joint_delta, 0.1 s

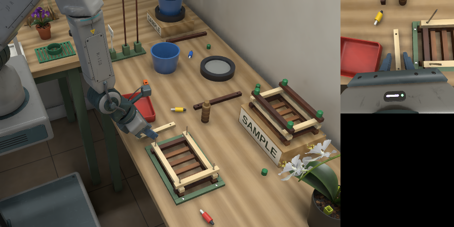R joints 39 38 -4 137 -51 -32 -171, 435 -221 17, 56 1 -83, 4 -100 2, 33. Torso joints 539. Base. Camera 129 -933 828, 34 64 -69, 89 -46 1

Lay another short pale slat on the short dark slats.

R500500500500500500500467 B500500500
